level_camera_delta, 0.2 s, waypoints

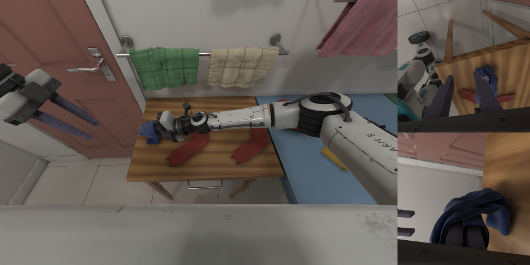R -228 443 300, -92 38 12, 37 93 -5, 4. L -340 338 241, 38 93 1, 7 -4 100, 40. Base. Head 0 56. Camera 1328, 0 83 56, 100 0 0

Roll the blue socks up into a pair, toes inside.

R499508515500500500496 B500500500 E500499
